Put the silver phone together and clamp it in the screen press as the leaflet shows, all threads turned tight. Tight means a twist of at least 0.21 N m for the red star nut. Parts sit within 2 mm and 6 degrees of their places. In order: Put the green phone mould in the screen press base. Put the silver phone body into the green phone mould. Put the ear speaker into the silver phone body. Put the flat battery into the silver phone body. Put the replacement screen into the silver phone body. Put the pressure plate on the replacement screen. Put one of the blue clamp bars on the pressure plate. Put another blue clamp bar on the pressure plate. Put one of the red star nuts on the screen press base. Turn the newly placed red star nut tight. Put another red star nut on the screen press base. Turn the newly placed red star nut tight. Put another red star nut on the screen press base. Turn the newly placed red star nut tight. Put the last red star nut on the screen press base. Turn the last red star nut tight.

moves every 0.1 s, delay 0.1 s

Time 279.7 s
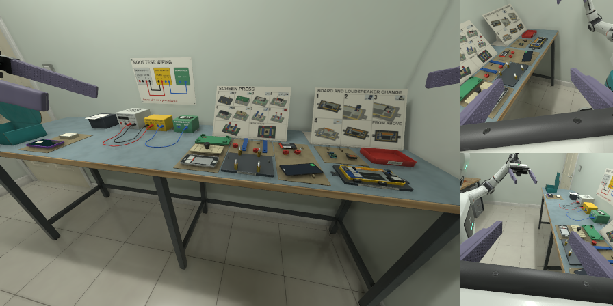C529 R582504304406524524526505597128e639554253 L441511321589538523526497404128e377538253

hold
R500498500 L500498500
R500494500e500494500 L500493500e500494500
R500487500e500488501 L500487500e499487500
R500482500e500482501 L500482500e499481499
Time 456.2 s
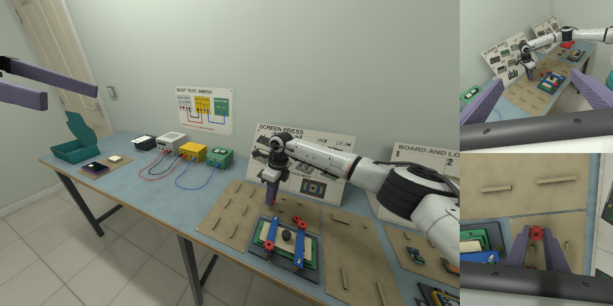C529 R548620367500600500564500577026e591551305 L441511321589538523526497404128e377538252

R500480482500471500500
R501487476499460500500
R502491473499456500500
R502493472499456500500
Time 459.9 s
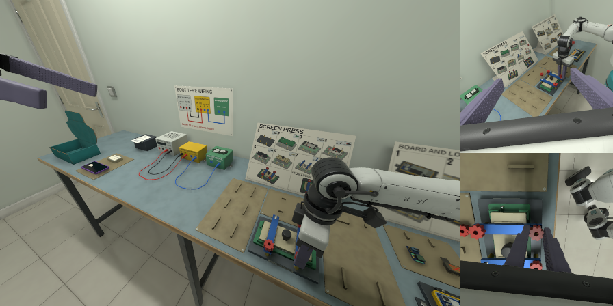C529 R553613308500600500444500417026e623548283 L441510321589538523526497404128e377538253

R500501500500522500500
R500501500500545500500
R500501500500552500500
R500501500500552500500
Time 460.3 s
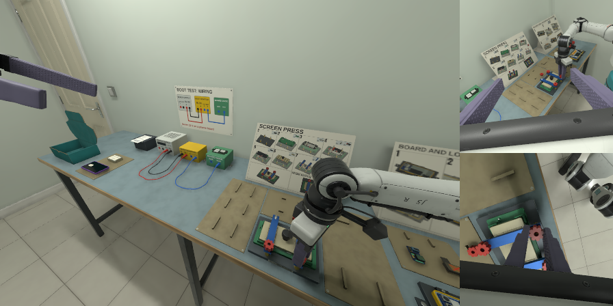C529 R553613308500600500415500448026e623548283 L441510321589538523526497404128e377538253

R500501501500553500500
R501501501500553500500e499498500
R501501501501553500500
R501501501501553500500
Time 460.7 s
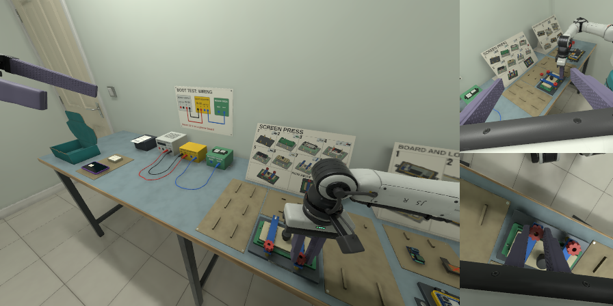C529 R552613308500600500403500526026e623549283 L441511321589538523526497404128e377538253

R501501501500553500500
R501501501500553500500
R502501500500553500500
R502501500500553500500e499497500
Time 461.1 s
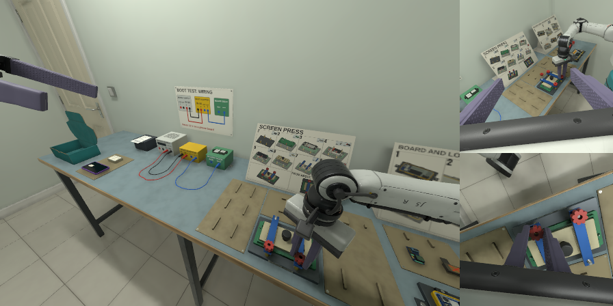C529 R552613308500600500452500588026e623550283 L441511321589538523526497404128e377538253

R502500500500553499500
R502500500500553500500
R502500500500553500500
R502500499500552499500
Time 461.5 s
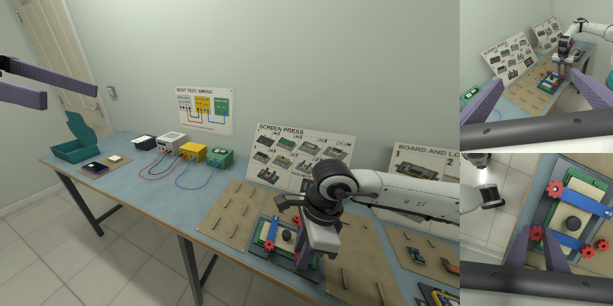C529 R552613309499600500531500595026e623549283 L441510321589538523526497404128e377538252

R502500499500552499500
R502500499499553500500
R502500499499553500500e499499500
R501500499499553500500
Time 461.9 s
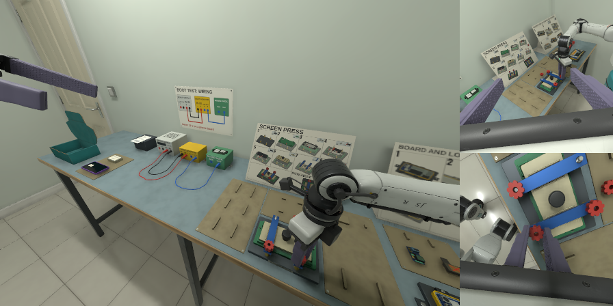C529 R552613309500600501590500544026e623550283 L441510321589538523526497404128e377538253

R501500499499553500500
R501500499499553500500
R501500499500552500500e500498500
R501500499500552500500
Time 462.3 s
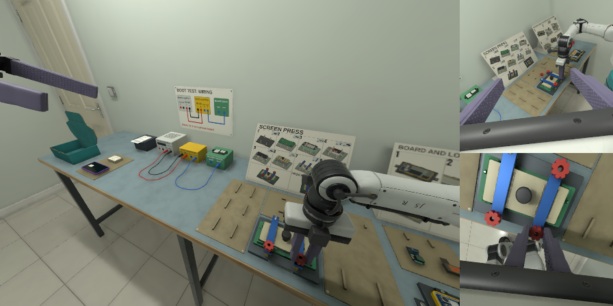C529 R552613309500600501594500465026e623551283 L441511321589538523526497404128e376538252

R501500499499553500500
R500500499500553500500
R500500499500552500500
R500500499499549500510
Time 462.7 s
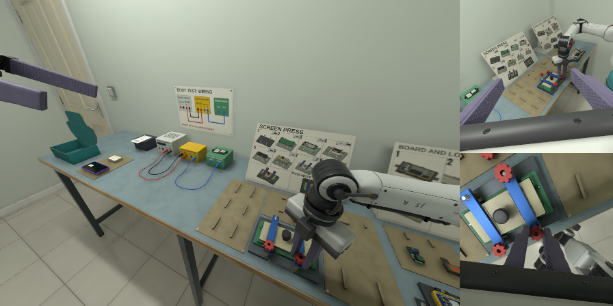C529 R553613309500600501539500408026e623551283 L441510321589538523526497404128e377538253

R500500499499532500505e501496500
R500500499500514500508
hold
hold
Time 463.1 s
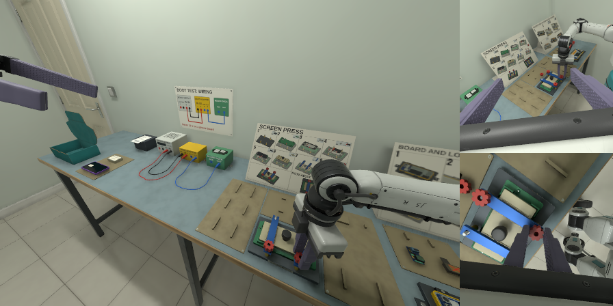C529 R553613308500600500499500400031e623550283 L441511321589538523526497404128e377538252

hold
R500500501500496500500
R500500501500477500500
R500500500500457500500
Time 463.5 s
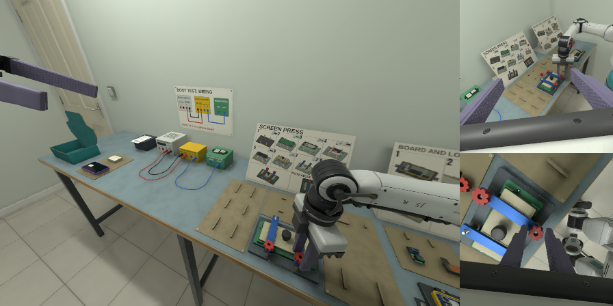C529 R553613308500600500507500400034e623550283 L441511321589538523526497404128e377538253

R500500500500448500500
R500500500500445500500
R500500500500445500500
R500500500500446500500
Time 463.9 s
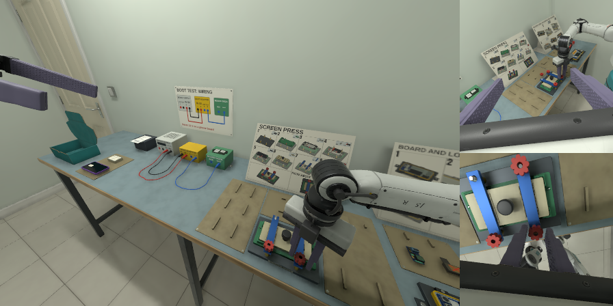C529 R553613308500600500576500435034e623550283 L441511321589538523526497404128e377538253

R500500500500446500500
R500500500500446500500e500497500
R500500500500446500500
R500499500500445500500
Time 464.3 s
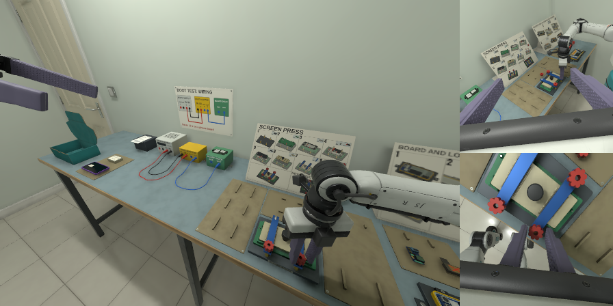C529 R553614308500600500599500513034e623551283 L441511321589538523526497404128e376538252

R500500500500445500500
R500500500500446500500
R500500500499446500500e501498500
R500500500499446500500
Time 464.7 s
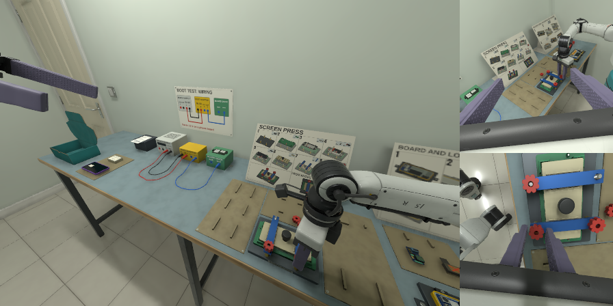C529 R553614308500600500557500582034e623551283 L441511321589538523526497404128e376538252

R500500500500446500500
R500500500500446500500
R500500500500446500500e501496500
R500500500500445500500
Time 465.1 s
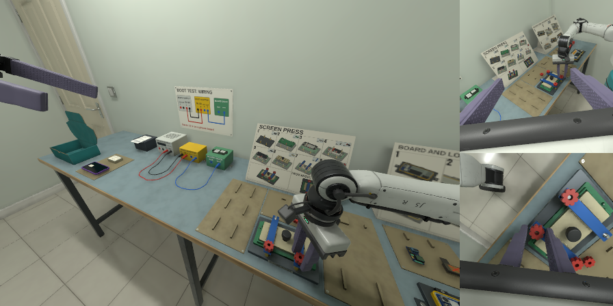C529 R553613308500600500477500597034e623550283 L441511321589538523526497404128e376538252

R500500500500445500500
R500500500500446500500
R500500500500446500500
R500500500500446500500
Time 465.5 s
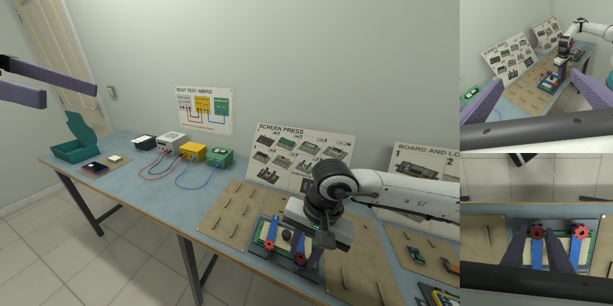C529 R553613308500600500418500557034e623549283 L441510321589538523526497404128e377538253

R500500500499446500500e499497501
R500500500500446500500
R500500500500446500500
R500500500500449500495
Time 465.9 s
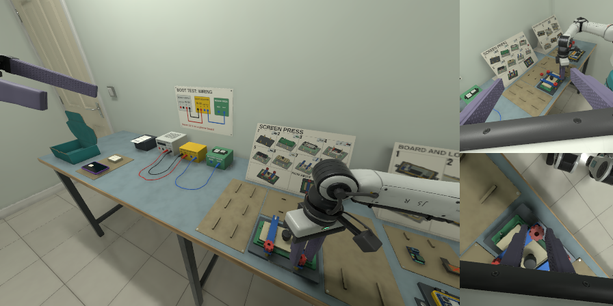C529 R553613308500600500406500467034e623548283 L441510321589538523526497404128e377538253

R500501501500464500500
R500502500500481500500
R500501500500493500500
hold
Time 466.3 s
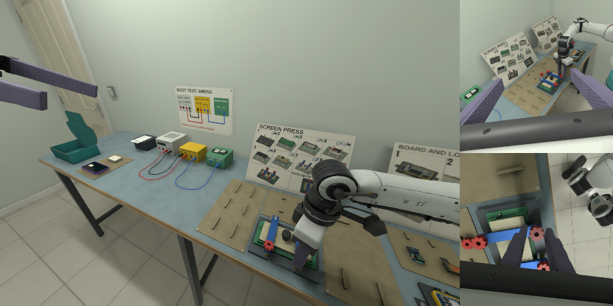C529 R553614308500600500430500428030e623549283 L441510321589538523526497404128e377538253

R500500500500500500495
hold
R500500500500500500495
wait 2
R500500500500523500500
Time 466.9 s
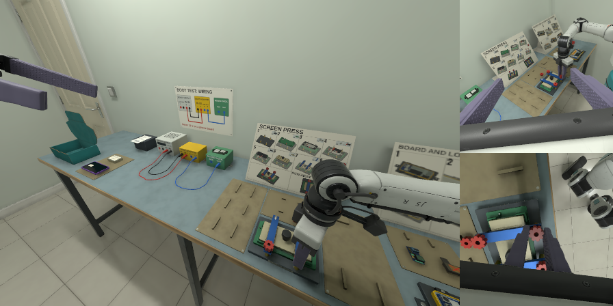C529 R553614308500600500431500428026e623549283 L441510321589538523526497404128e377538253

R500500500500547500500e500497500
R500500501500554500500
R500500501500554500500
R501500501500554499500
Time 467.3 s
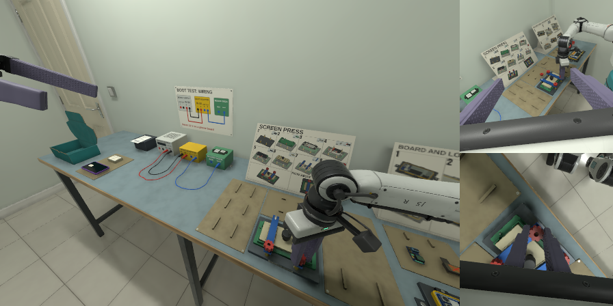C529 R552614308500600500401500486026e623549283 L441510321589538523526497404128e377538253

R501500501500554499500
R501500501500555500500
R501500501500555500500e499499500
R502500501500554499500
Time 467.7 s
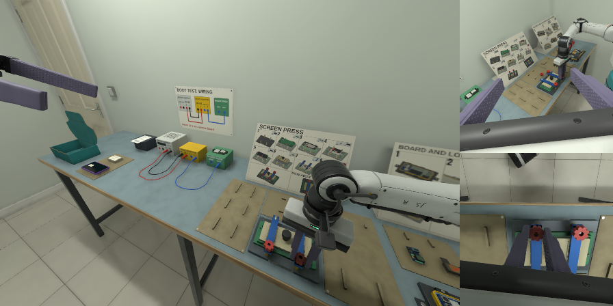C529 R552614308499600500423500564026e623550283 L441511321589538523526497404128e377538253

R502500500500554499500
R502500500500555499500
R502500500500555499500
R502500500500555499500e500497501
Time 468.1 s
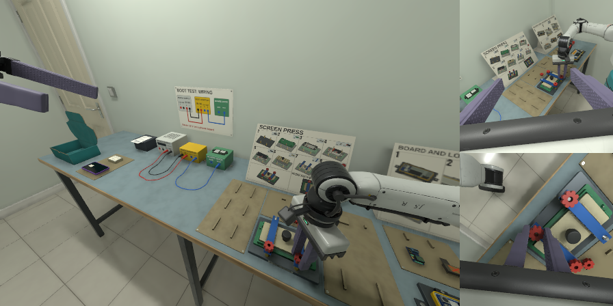C529 R552614308500600500496500600026e623551283 L441511321589538523526497404128e376539252

R502500500500554500500
R502500499499554500500
R502500499499555499500
R502500499499555499500
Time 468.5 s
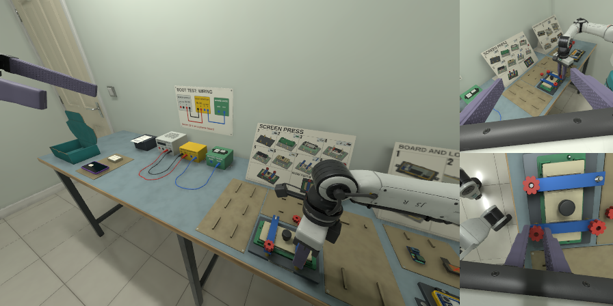C529 R552614309500600500572500570026e623550283 L441510321589538523526497404128e377538253

R502500499499554500500
R501499499499554500500
R501499499499554500500e500498500
R501499498500554500500
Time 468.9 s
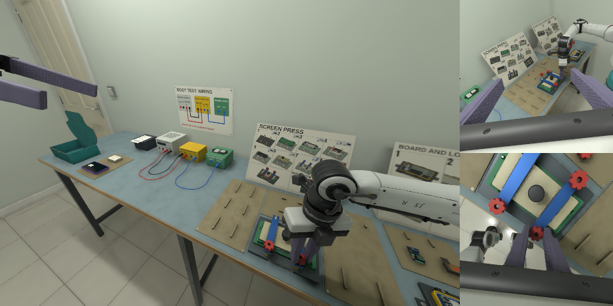C529 R552614309500600500600500493026e623551283 L441510321589538523526497404128e377538253

R501499498500555500500
R501499499499555500500
R500499499499554500500
R500499499500554500500e501497500
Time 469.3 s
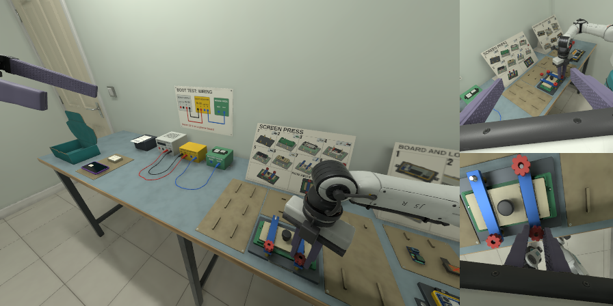C529 R553614309500600500562500421026e623551283 L441510321589538523526497404128e377538252

R500499499500551500510
R500499499499536500505
R500499499500519500508
R500499500500508500500
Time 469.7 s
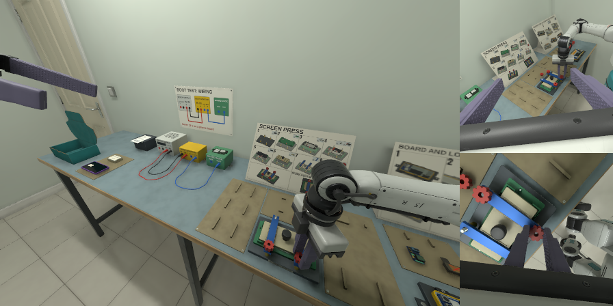C529 R553614308500600500502500400032e623550283 L441510321589538523526497404128e377538253

R500500500500499500500
R500500500500477500500
R500500500500456500500
R500500500499447500500
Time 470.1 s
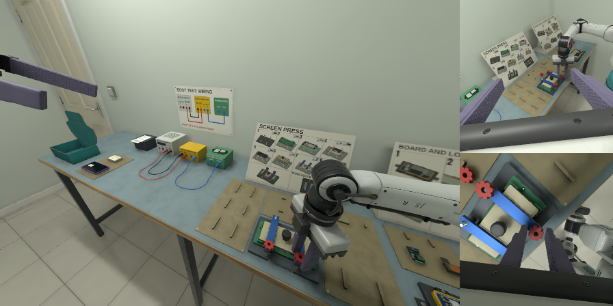C529 R553613308500600500513500401034e623550283 L441510321589538523526497404128e377538253

R500500500499445500500
R500500500500445500500e500498500
R500500500501446501500
R500500500500446501500
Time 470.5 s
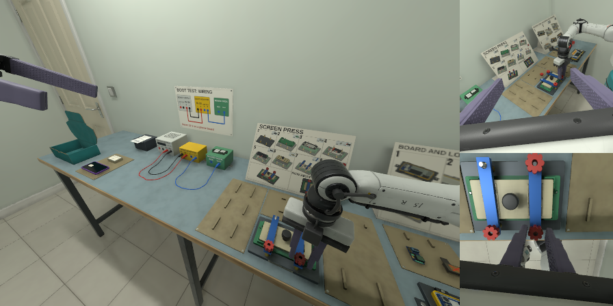C529 R553614308500600500588500452034e623551283 L441511321589538523526497404128e377538253

R500500500500446500500
R500500500500446500500e499496501
R500500500500446500500
R500500500500446500500
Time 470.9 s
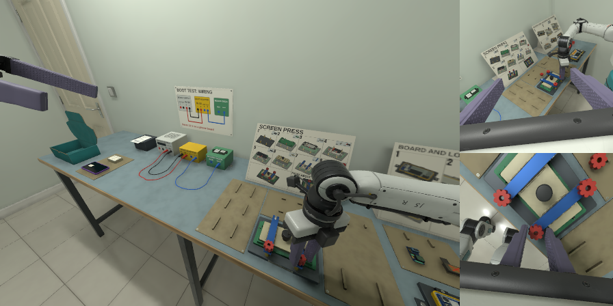C529 R553614308500600500595500532034e623550283 L441511321589538523526497404128e377538252

R500500500500445500500
R500500500500445500500
R500500500500446500500
R500500500500446500500
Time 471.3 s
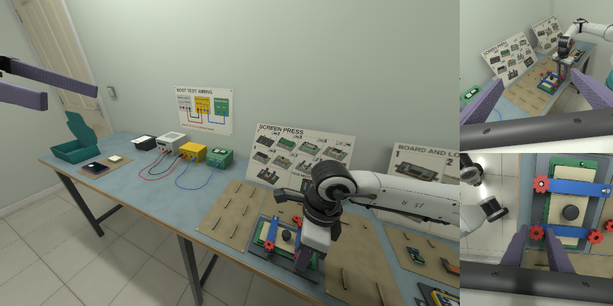C529 R553614308500600500539500592034e623550283 L441511321589538523526497404128e377538252

R500500500500446500500e500497500
R500500500500446500500
R500500500500446500500
R500500500499446500500
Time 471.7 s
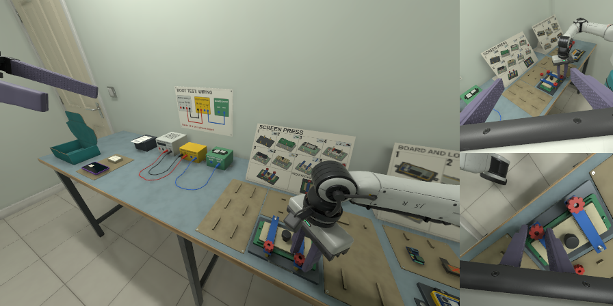C529 R553614308500600500458500591034e623550283 L441511321589538523526497404128e376538252

R500500500499445500500
R500500500500445500500e500498500
R500500500500446500500
R500500500500446500500
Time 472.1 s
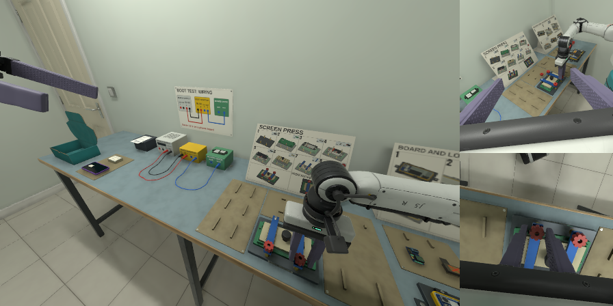C529 R553614308500600500404500529034e623550283 L441511321589538523526497404128e376539252

R500500500500446500500
R500500500500446500500e499497501
R500500500500449500495
R500501500500464500500
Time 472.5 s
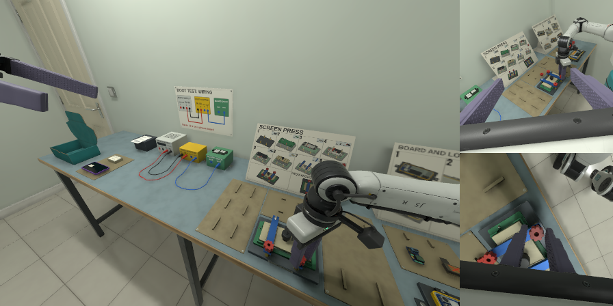C529 R553614308500600500414500449034e623549283 L441511321589538523526497404128e376538252

R500502500500481500500
R500501500500493500500
R500500500500499500495
R500500500500500500500
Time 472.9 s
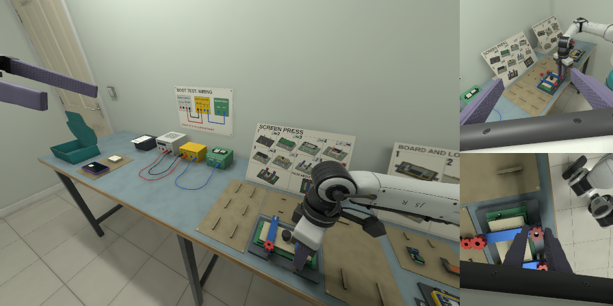C529 R553614308500600500430500428029e623549283 L441511321589538523526497404128e377538252

R500500500500500500495
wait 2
R500500500500523500500
R500500500500547500500
R500500501500554500500
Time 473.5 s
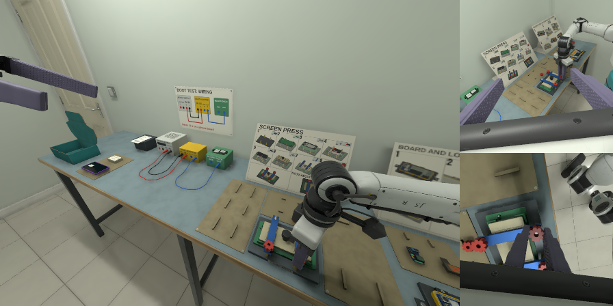C529 R553614308500600500421500439026e623549283 L441511321589538523526497404128e377538253

R500500501500554500500e500499500
R501500501500554500500
R501500501500555500500
R501500501500555500500
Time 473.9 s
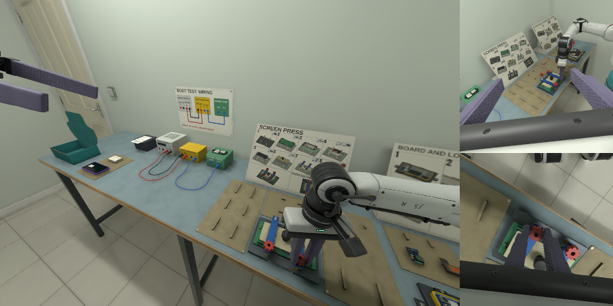C529 R552615308500600500402500517026e623550283 L441511321589538523526497404128e376539252

R501500501500554500500e500498500
R501500501500554499500
R502500500500555499500
R502500500500555500500
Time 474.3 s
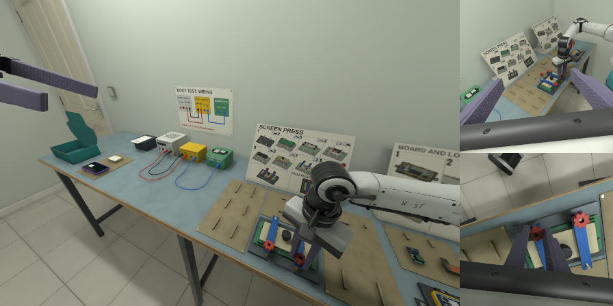C529 R552615308500600500447500585026e623550283 L441511321589538523526497404128e377538252

R502500500500555500500
R502500500500554499500e501499500
R502499500500554499500
R502499499499555500500
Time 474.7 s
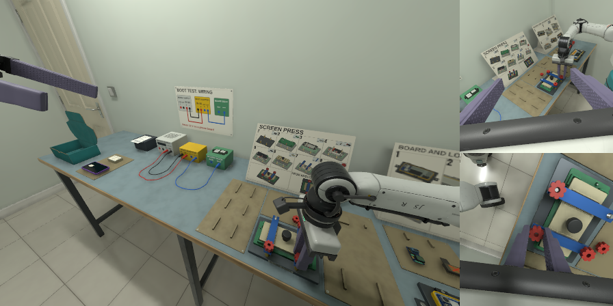C529 R552615309500600500528500596026e623550283 L441511321589538523526497404128e377538252

R502499499500555500500
R502499499500554499500
R502499499499554500500e500497500
R501499499499555500500
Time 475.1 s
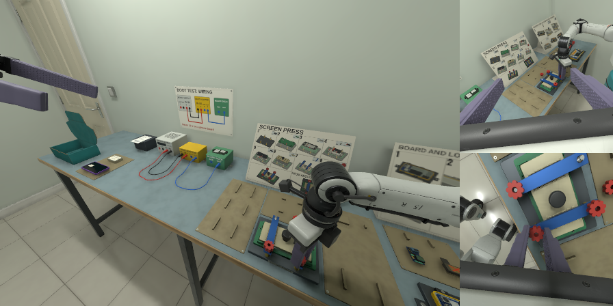C529 R552615309500600501590500543026e623551283 L441511321589538523526497404128e377538252

R501499499499555500500
R501499499499554500500
R501499499499554500500
R501499499500554500500
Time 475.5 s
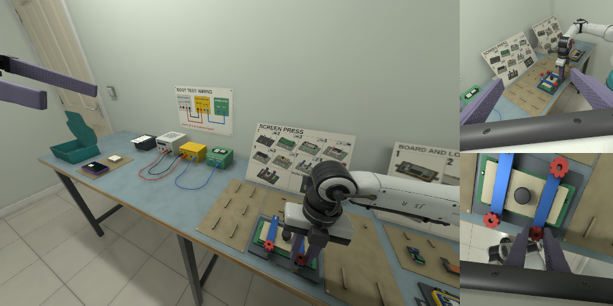C529 R552614309500600500596500472026e623551283 L441510321589538523526497404128e377538253

R500499499500554500500
R500499499499555500500e499497501
R500499499499552500510
R500499499500536500505
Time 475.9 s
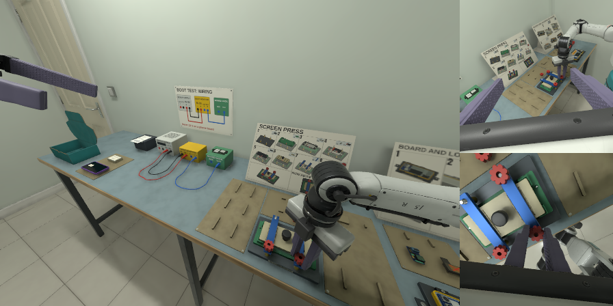C529 R552614309500600500533500406026e623551283 L441510321589538523526497404128e377538253

R500499499499518500508
R500499500499507500500
hold
hold
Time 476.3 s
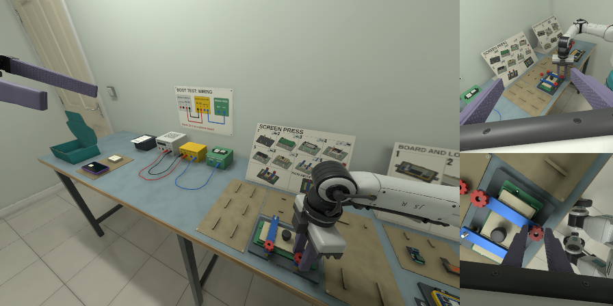C529 R553614308500600500498500400031e623551283 L441510321589538523526497404128e377538253

R500500500500496500500
R500500499500476500500
R500500499500456500500
R500500500500448500500
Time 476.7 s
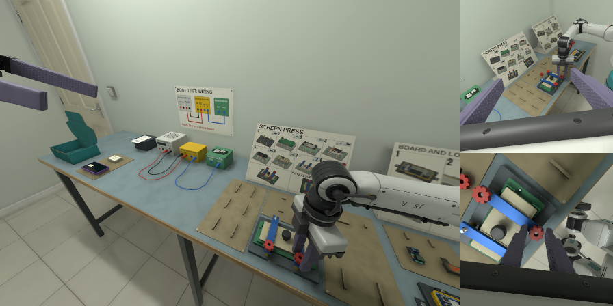C529 R553614308500600500514500401034e623551283 L441510321589538523526497404128e377538253

R500500500500446500500
R500500500500445500500e500498500
R500500500500445500500
R500500501500446500500
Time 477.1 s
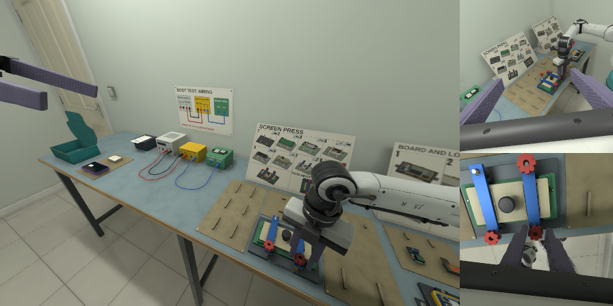C529 R553614308500600500575500434034e623551283 L441511321589538523526497404128e377538252

R500500500500446500500
R500500500500446501500e501497499
R500500500500446501500
R500500500500446500500
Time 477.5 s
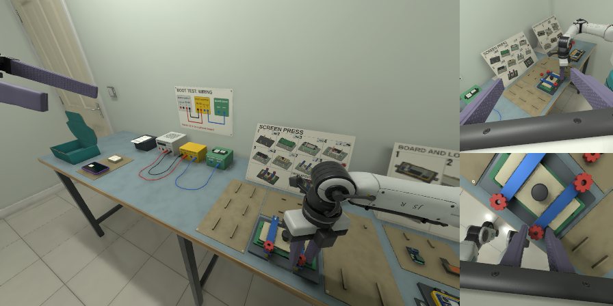C529 R553614308500600500597500522034e623551283 L441511321589538523526497404128e376538252

R500500500500445500500
R500500500500445500500
R500500500500446500500e501495500
R500500500500446500500
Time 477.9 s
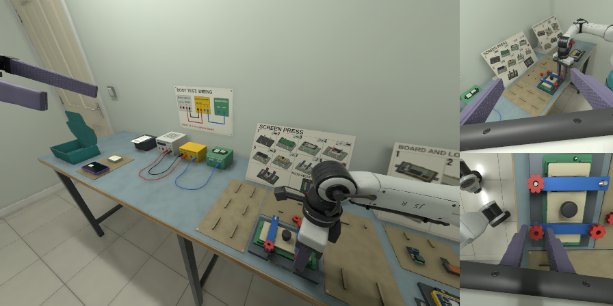C529 R553614308500600500548500588034e623551283 L441511321589538523526497404128e377538253

R500500500500446500500
R500500500500446500500
R500500500500446500500
R500500500500446500500
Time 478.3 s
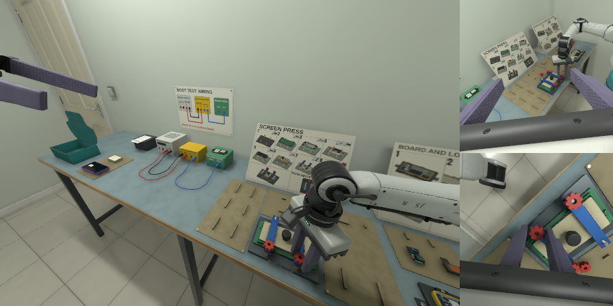C529 R553614308500600500468500595034e623550283 L441510321589538523526497404128e377538253

R500500500500445500500
R500500500500445500500e500498500
R500500500500446500500
R500500500500446500500
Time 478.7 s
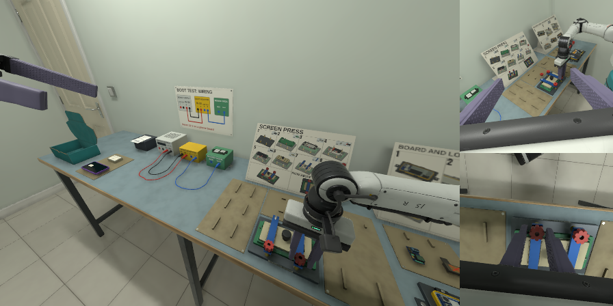C529 R553614308500600500408500539034e623550283 L441510321589538523526497404128e377538253

R500500500500446500500
R500500500500446499500e500498501
R500500500500449499495
R500501500500464500500
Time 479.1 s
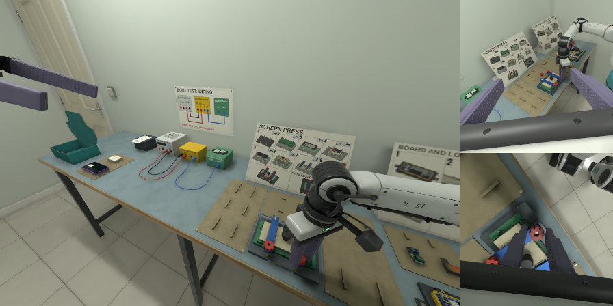C529 R553614308500600500409500458034e623549283 L441511321589538523526497404128e376538252

R500502500500482500500
R500501500500493500495
R500500500
R500500500500500500495
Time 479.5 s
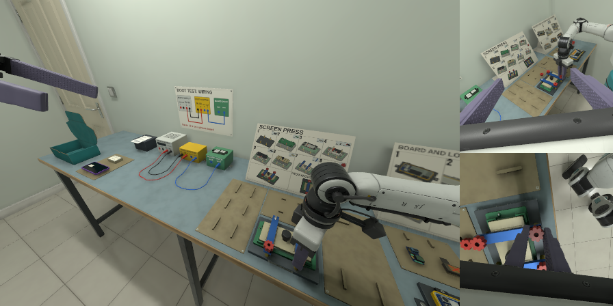C529 R552615308500600500430500428026e623550283 L441511321589538523526497404128e376538252

hold
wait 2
R500500500500523500500
R500500500500547500500
R500500500500554500500e501497500
